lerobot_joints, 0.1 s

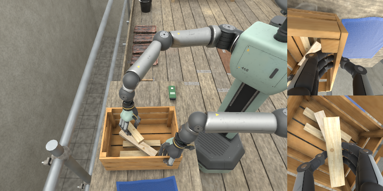R joints 97 38 -111 59 -63 21 123, 708 -317 184, 18 24 -95, 98 -12 16, 32, tips 0 -27 145, 23 23 146, 0 23 147, -23 23 147. L joints 94 -3 -104 54 -64 1 18, 695 -80 187, 30 -16 -94, 66 75 9, 4, tips 0 12 144, 23 -9 146, 0 -9 146, -23 -9 146. Torso joints 727. Camera 963 72 1039, -42 -47 -78, -72 69 -2
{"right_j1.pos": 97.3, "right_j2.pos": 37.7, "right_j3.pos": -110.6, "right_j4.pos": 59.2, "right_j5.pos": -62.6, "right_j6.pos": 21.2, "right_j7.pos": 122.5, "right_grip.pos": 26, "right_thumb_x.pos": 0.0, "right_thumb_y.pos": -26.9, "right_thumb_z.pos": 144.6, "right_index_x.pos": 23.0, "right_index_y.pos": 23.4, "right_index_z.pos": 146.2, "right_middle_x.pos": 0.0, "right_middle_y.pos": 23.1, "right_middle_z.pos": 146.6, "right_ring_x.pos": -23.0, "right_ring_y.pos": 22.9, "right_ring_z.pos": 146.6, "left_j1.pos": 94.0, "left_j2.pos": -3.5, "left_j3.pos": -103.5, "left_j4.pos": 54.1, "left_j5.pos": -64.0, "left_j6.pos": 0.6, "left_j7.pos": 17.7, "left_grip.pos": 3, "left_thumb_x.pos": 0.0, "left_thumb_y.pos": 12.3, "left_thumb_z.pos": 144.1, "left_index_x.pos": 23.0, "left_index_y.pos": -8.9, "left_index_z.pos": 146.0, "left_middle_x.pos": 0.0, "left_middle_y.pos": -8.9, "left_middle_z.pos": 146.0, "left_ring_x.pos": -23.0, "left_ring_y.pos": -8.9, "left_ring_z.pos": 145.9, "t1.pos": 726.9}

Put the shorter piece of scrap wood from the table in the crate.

{"right_j1.pos": 93.4, "right_j2.pos": 36.8, "right_j3.pos": -110.1, "right_j4.pos": 57.6, "right_j5.pos": -60.4, "right_j6.pos": 20.5, "right_j7.pos": 122.3, "right_grip.pos": 14, "right_thumb_x.pos": 0.0, "right_thumb_y.pos": -2.2, "right_thumb_z.pos": 135.6, "right_index_x.pos": 23.0, "right_index_y.pos": 11.7, "right_index_z.pos": 142.4, "right_middle_x.pos": 0.0, "right_middle_y.pos": 10.2, "right_middle_z.pos": 142.7, "right_ring_x.pos": -23.0, "right_ring_y.pos": 10.0, "right_ring_z.pos": 142.6, "left_j1.pos": 94.0, "left_j2.pos": -3.4, "left_j3.pos": -103.5, "left_j4.pos": 54.3, "left_j5.pos": -63.9, "left_j6.pos": 0.4, "left_j7.pos": 17.8, "left_grip.pos": 0, "left_thumb_x.pos": 0.0, "left_thumb_y.pos": -8.6, "left_thumb_z.pos": 133.1, "left_index_x.pos": 23.0, "left_index_y.pos": 3.0, "left_index_z.pos": 141.0, "left_middle_x.pos": 0.0, "left_middle_y.pos": 3.0, "left_middle_z.pos": 141.0, "left_ring_x.pos": -23.0, "left_ring_y.pos": 2.1, "left_ring_z.pos": 140.8, "t1.pos": 727.0}
